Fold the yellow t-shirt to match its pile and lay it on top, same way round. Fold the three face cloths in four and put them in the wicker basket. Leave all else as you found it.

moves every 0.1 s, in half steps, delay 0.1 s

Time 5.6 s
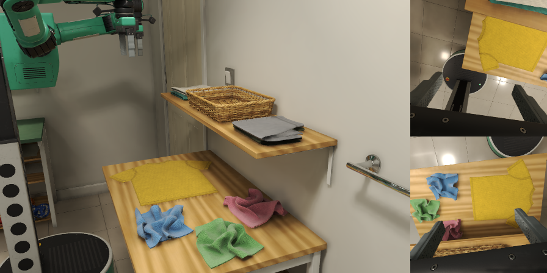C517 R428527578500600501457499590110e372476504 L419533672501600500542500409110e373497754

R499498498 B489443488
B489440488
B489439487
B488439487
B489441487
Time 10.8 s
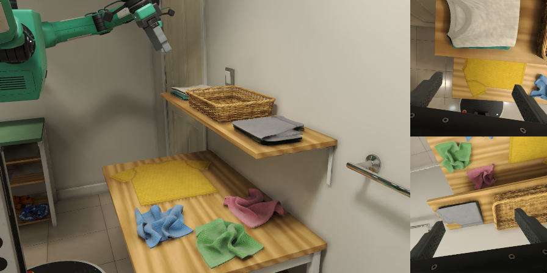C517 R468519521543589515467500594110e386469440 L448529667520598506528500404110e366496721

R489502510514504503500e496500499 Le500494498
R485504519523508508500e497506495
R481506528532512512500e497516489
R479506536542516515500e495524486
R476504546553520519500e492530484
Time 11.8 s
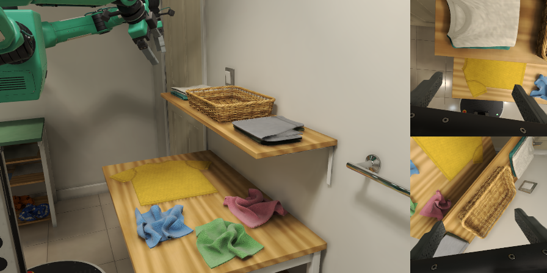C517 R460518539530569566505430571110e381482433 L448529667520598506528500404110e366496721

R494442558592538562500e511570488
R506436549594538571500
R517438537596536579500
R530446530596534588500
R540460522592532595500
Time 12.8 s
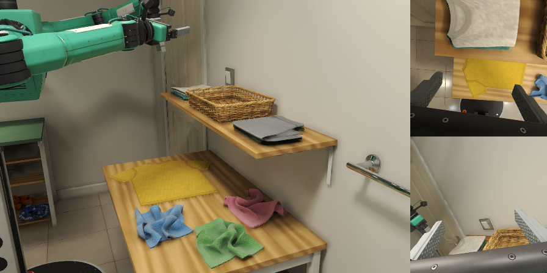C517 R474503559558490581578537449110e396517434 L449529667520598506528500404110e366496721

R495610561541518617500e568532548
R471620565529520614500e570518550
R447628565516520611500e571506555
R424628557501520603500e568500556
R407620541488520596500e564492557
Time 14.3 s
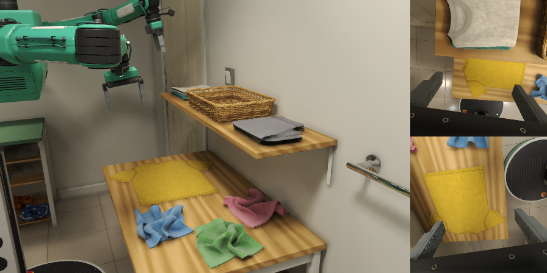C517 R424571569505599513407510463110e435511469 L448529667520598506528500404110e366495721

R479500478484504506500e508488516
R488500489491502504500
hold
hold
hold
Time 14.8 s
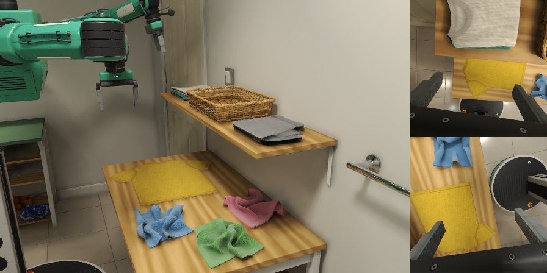C517 R419571564500600500406500467110e436508472 L448529667520598506528500404110e366496721

R496498499
hold
L496502493496498499500
L495504480490498500500
L493506469484498500500e500506502
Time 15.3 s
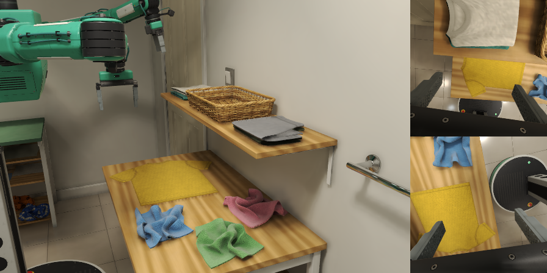C517 R419571563500600500406500467110e436508472 L448529666520598504529498404110e366496721

L492508459478496499500e498498501
L489510446469494499500e495504505
L485508435463492501500e495508505
L483504426456490503500e495508505
L480498417451488506500e492514508
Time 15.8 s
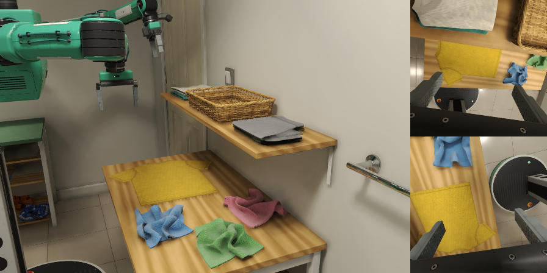C517 R419571563500600500406500467110e436508472 L446532652520596479534473410110e365497722

L477490410444484509500e492514508
L474480407438478516500e487514511
L472468406433474520500e484516513
L475456409430470526500e487520511
L480444417426464531500e484520513
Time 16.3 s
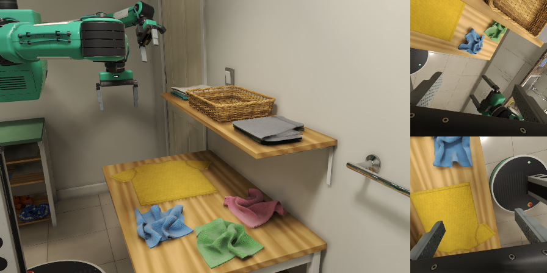C517 R419571563500600500406500467110e436508472 L440527628517574435555438444110e362499724

L487434429422460538500e485518511
L496428443420456546500e483518512
L506428460420454554500e483518512
L518432478421452563500e485522511
L529444493421450569500e490520506
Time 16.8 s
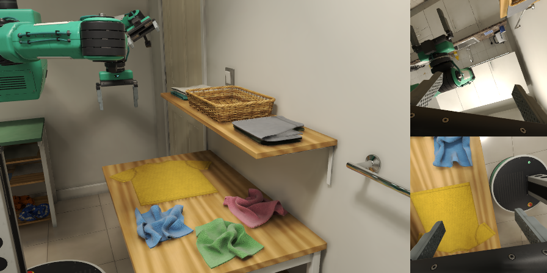C517 R419571563500600500406500467110e436508472 L439510613529525408588455515110e357503728

L535462507423450576500e493518504
L539486518423450584500e493518504
L540514522426450591500
L535546525431450596500
L525568525437450598500
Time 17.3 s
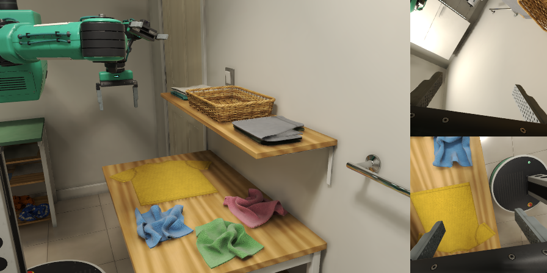C517 R419571564500600500406500467110e436509472 L450506616563500423567549555110e354506729

L509596523442450599500
L489618520448448600500
L466630520457448599500
L443636521466448595500
L423634520475450593500
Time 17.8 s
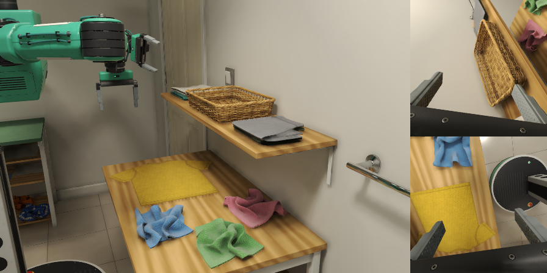C517 R419571563500600500406500467110e436508472 L448536622578538451473592527110e356509728

L404626519485450587500e515494491
L391614522492452581500
L385598523500456574500
L381582524505462569500
L380564526509466562500
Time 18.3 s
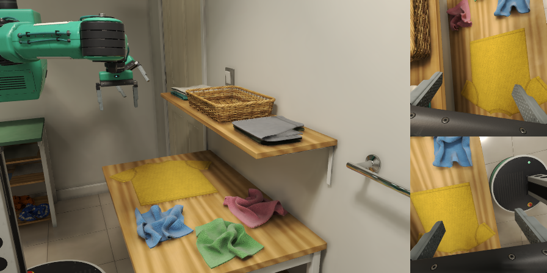C517 R419571563500600500406500467110e436508472 L421567628548584475413548492110e358510727

L388548526513470555500
L399534524515474547500
L412524523515480539500
L427514521513484530500
L442508517513488524500
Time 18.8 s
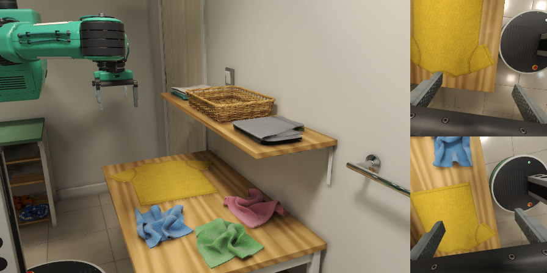C517 R419571563500600500406500467110e436508472 L394578635511599494405509472110e360511726

L458504512510492519500e507506498
L474500506505496512500
L487500503
hold
hold
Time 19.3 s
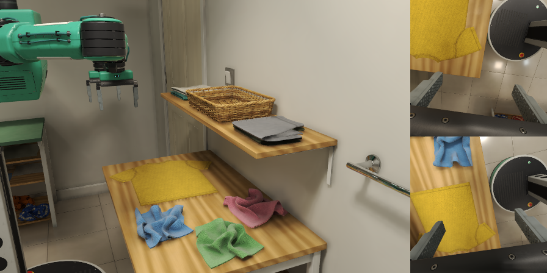C517 R419571563500600500406500467110e436508472 L387579637500600500406500467110e361511726

L498498500
hold
hold
hold
L499498498
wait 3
R498502501 L498504501
R498514501e501514502 L498514501e500516500
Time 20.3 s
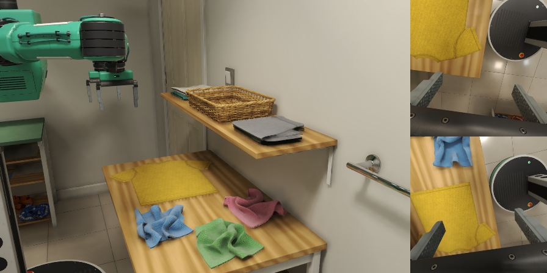C517 R419571563500600500406500467110e436508472 L387579637500600500406500467110e361511726

R498528500e500530500 L498528500e502530500
R498540500e500544500 L498540500e500542500
R498548500e502550500 L498548500e502550500
R498552500e501550502 L498552500e500552500
R498542500e501540502 L498542500e502542500
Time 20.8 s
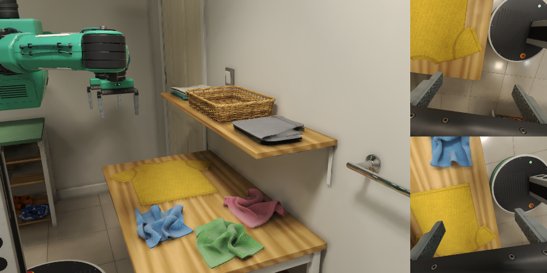C517 R419580564500600500406500467110e437517472 L387588637500600500406500467110e361520726

R496538499e500538502 L498538501e500538500
R496540501e500544500 L496540499e500542500
R498544501e501548502 L498544500e500548500
R498544500e501548502 L498546500e502548499
R498540500e500544500 L498542501e500544500
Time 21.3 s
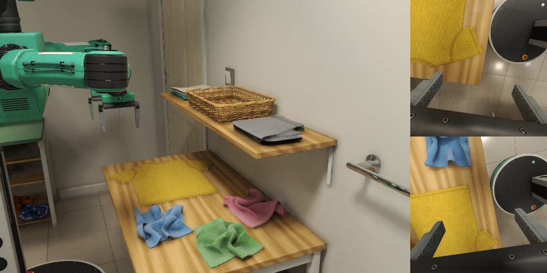C517 R419592564500600500406500467110e437528472 L387600637500600500406500467110e361531725

R498542500e500544500 L498542500e500544500
R498544500e500546500 L498542500e500546500
R498540500e500546500 L498540500e500546500
R498530500e500538500 L498530500e500538500
R498516500e500522500 L498518500e502520500
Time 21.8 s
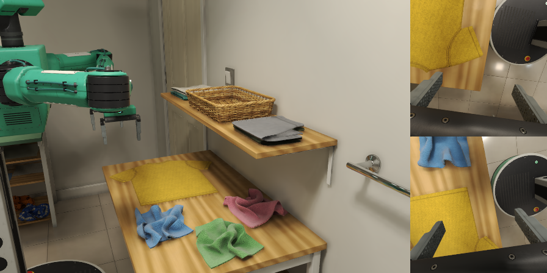C517 R419604564500600500406500467110e436540472 L387611637500600500406500467110e361543726

Le500508500
hold
R496500501
hold
hold
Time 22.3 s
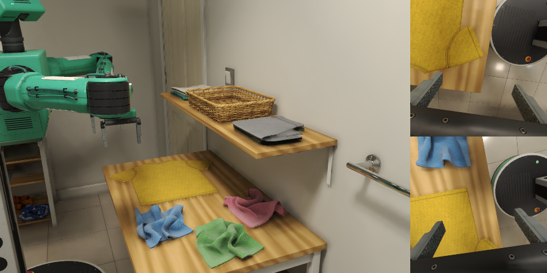C517 R419606564500600500406500467110e436543472 L387614637500600500406500467110e361546726

R503522503500500500493 L498518501500500500493
R511546507500500500483 L498538501500500500483
R516564508 L500556502
R520574511500500498487 L501566502500500500487
R520584511 L500574502
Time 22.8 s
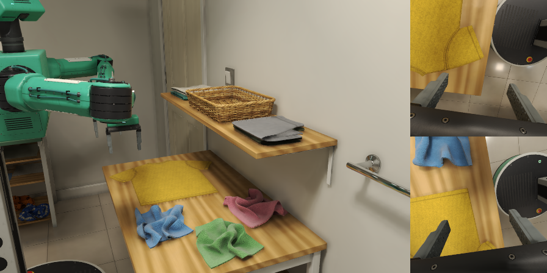C517 R422615565500600500406500467093e437548474 L387621637500600500406500467093e361551725

R521590514500500500486e509542523 L500578502500500498486
R525596515500500500500e510540527 L500584500
R525598515500500498488 L500586502500500500488
R525598515 L500586502e503544488
R523594514500500498489 L500582502500500500489e503540488
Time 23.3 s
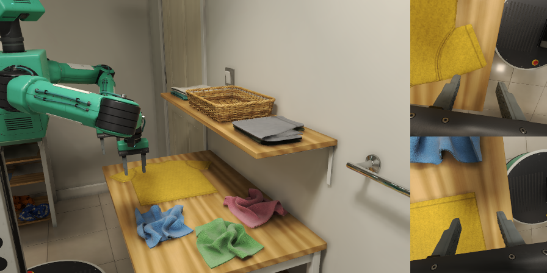C517 R428639569500600500406500467054e440559479 L388643638500600500406500467054e361564724

R522586512 L500576502
R520576511500500498493 L500568502500500498493
R516566508 L500556500
R513554507 L500546500
R507530504 L500526500
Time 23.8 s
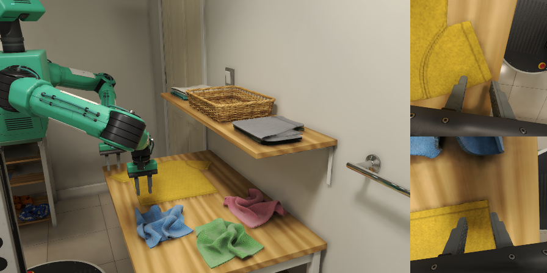C517 R434662572500600500406500467036e440570486 L388662638500600500406500467036e361574721

R501508502
hold
hold
hold
hold
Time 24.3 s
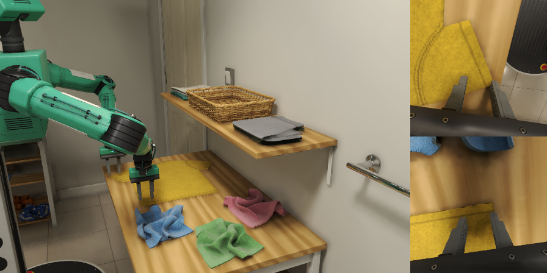C517 R435666573501600500406501467036e440573488 L388666638500600500406500467036e361576720

R500498500
hold
R500498500
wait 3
R498502500 L498504500
R496508499 L498510500
R496512499 L498512500
R496514499 L500514500
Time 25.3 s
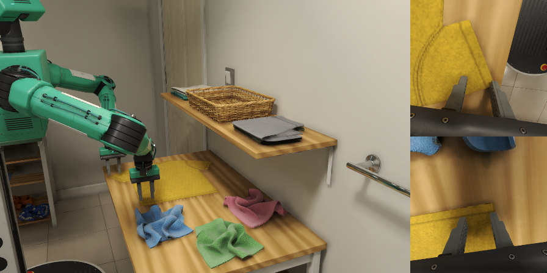C517 R435667573501600500406501467036e440573488 L388667639500600500406500467036e361577720

R497514497 L500514500
R497514497 L498514500
R496512499e502502507 L498512500
R496510499 L498510500
L498510501
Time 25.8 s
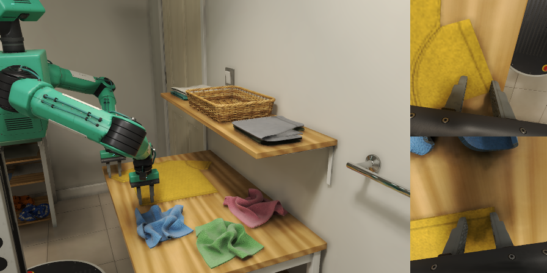C517 R435671573501600500406501467036e440575488 L389670639500600500406500467036e361579719

hold
hold
R500504500500500502495 L500506502500500502495
R502504500500500502490 L501504502500500502490
R504504501 L503504503
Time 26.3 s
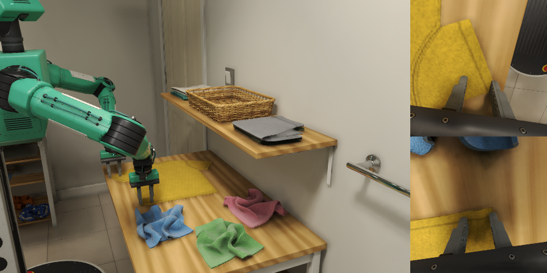C517 R435671573501600500406501467031e440574489 L389670639500600500406500467031e361579719

R504504501500500500494 L503504503502500500494
R504504501 L503504503
R504504501500500500496 L504504501500500500495
R506504501 L505504503
R506504501500500500494 L505504503500498500495e505496497
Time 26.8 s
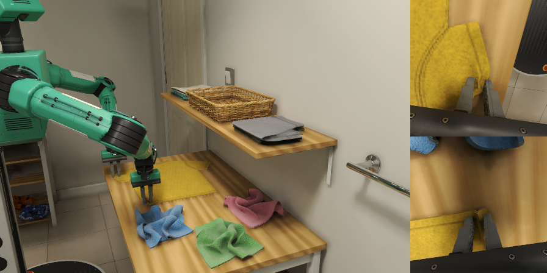C517 R436671573500600500406500467016e440574489 L390670639500600500406500467015e361578719

R506504501 L505504503
R504504501500500500497 L505504503500500500497
R504504501 L505504503
R504504501 L505504503
hold
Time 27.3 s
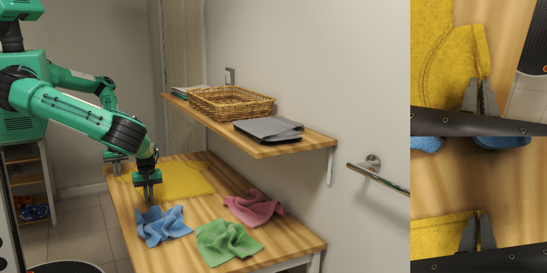C517 R438671574500600500406500467006e440574490 L391670640500600500406500466006e362577719

R502504500
hold
hold
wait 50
R498496500 L500496502
R494490499 L496490499
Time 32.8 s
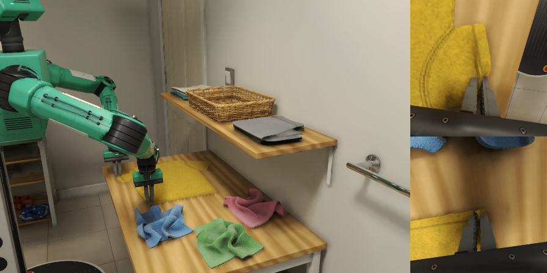C517 R438671574500600500406500467006e441574490 L392670640500600500406499466006e362577719

R486490497 L487490495500500498495
R475492492500500500495 L477492492
R466496487 L467494490
R464498487 L464496487
R460498486 L460496486
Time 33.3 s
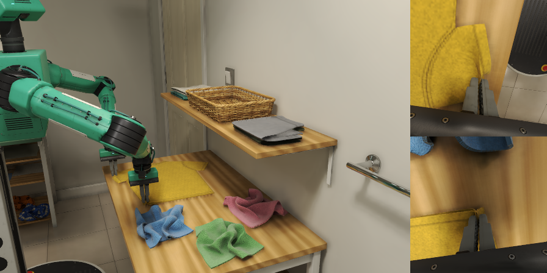C517 R433669572500600500406500467004e440574488 L387668638501600500406500466004e361577720

R456498485 L456496485
R452498484 L452496484e499508498
R451498482 L453496482500500502500
R451496482e496500491 L451496482
R452496484 L451496482
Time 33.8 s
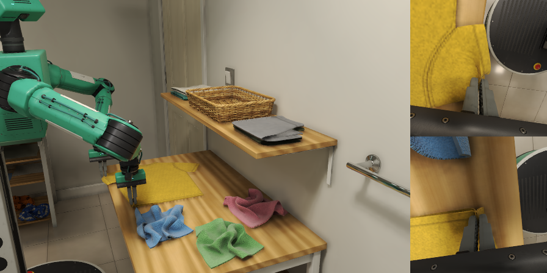C517 R422669568500600500406501467004e438576484 L376667634500600500406500466004e359580720

R452496484 L452496484
R452498484 L454496485
R458498485 L458496485
R462498486 L462496486
R468498488 L468496488
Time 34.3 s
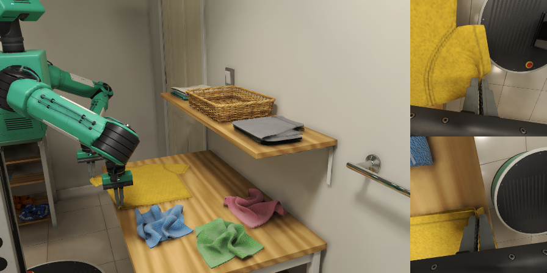C517 R410668564500600500406501467004e436577481 L364667630500600500406500466003e357585719

R473498491 L474498489
L485498494
R494500499 L494498499
R498500500
hold
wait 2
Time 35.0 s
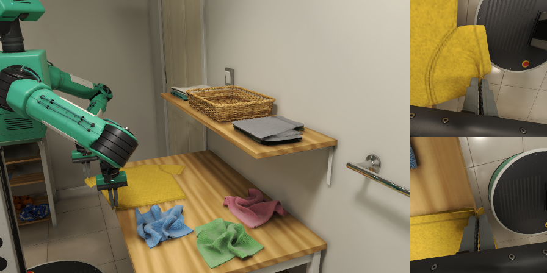C517 R406668562500600500406500467004e435579480 L360666628500600500406500466003e357587718

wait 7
R498494500 L500484500
R500490500500500502500 L502470500
R502488500499500504500 L508464502500500502500
R502490500499500504500 L511464505499500504500e513468507
R503490503499500506500 L516466508499500506500
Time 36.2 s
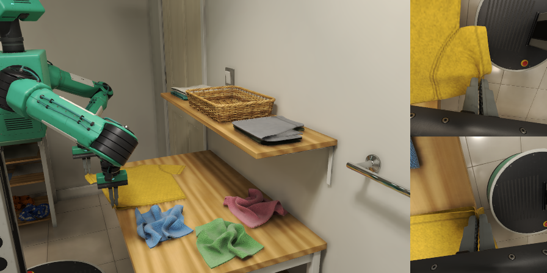C517 R406666562499600500406499467004e435578480 L361660629499600499406499466003e357585719

R505488503496500507500 L523466508498500508500
R507488504496500507500 L527468509498500510500
R507490504496500507500 L530472512496500509500
R508492502498500510500 L533476515496500509500
R510492502497500512500 L537476515495500511500
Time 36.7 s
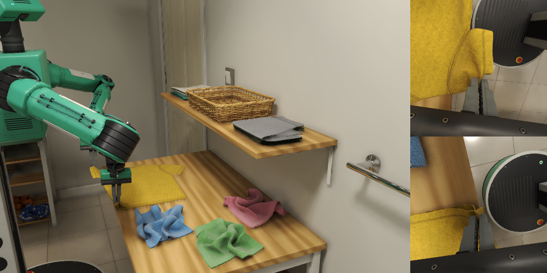C517 R408664563492600497406491467004e436575481 L368652631491600497406491466003e360576721

R512494503495500513500 L540478514497500512500
R511494505495500513500 L544482515497500514500
R513494505495500513500e511488515 L545486517495500513500
R513494505494500515500 L547488518495500513500
R513496505494500515500 L549492518495500513500
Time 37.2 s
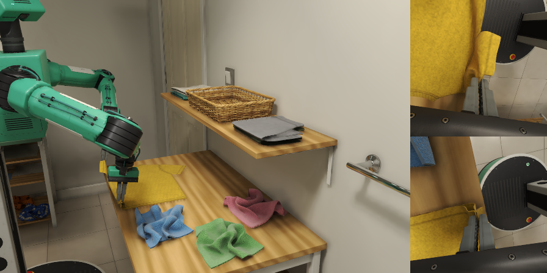C517 R412663564480598493408479467004e438573483 L380648636479598493408478467003e360568723

R513496505494500515500 L549496518494500515500
R513498505494500515500 L549500518494500515500e517494490
R513498505496500516500 L549502516495500513500e520498486
R513500505497502514500 L549506518495500513500e520502484
R513500505495502513500 L547510518495500513500
